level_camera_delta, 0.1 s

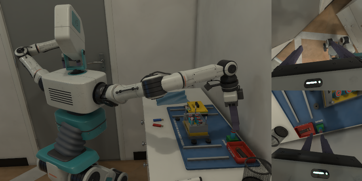R 404 500 810, 22 97 -7, 39 -3 92, 34. L -487 453 1522, 0 100 0, 86 0 -52, 128. Base. Camera 610, -2 37 93, 100 6 0

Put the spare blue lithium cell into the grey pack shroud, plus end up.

R502501520499469509500 L500500500 B500500500
